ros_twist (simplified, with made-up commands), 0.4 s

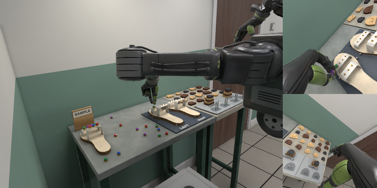R 395 -271 350, 0 0 -100, 100 0 0, 96, tips 15 -12 123, 21 106 124, 4 106 125, -13 107 122, -28 104 102. L 509 259 97, -3 -3 -100, -98 17 2, 5, tips 15 -36 125, 24 -57 126, 7 -57 126, -10 -41 59, -22 -41 54. Camera -267 688 424, 86 -40 -30, -44 -90 -7

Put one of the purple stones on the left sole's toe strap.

right_twist: {linear: {x: 0.000, y: -0.002, z: 0.000}, angular: {x: 0.00, y: 0.00, z: 0.00}}
right_gripper: {position: 0.096}
right_thumb: {thumb_x: 0.000, thumb_y: 0.000, thumb_z: 0.000}
right_index: {index_x: 0.000, index_y: 0.000, index_z: 0.000}
right_middle: {middle_x: 0.000, middle_y: 0.000, middle_z: 0.000}
right_ring: {ring_x: 0.000, ring_y: 0.000, ring_z: 0.000}
right_little: {little_x: 0.000, little_y: 0.000, little_z: 0.000}
left_twist: {linear: {x: 0.063, y: -0.063, z: -0.053}, angular: {x: 0.00, y: 0.00, z: 0.00}}
left_gripper: {position: 0.000}
left_thumb: {thumb_x: 0.000, thumb_y: 0.000, thumb_z: 0.000}
left_index: {index_x: 0.000, index_y: 0.000, index_z: 0.000}
left_middle: {middle_x: 0.000, middle_y: 0.000, middle_z: 0.000}
left_ring: {ring_x: 0.000, ring_y: 0.000, ring_z: 0.000}
left_little: {little_x: 0.000, little_y: 0.000, little_z: 0.000}
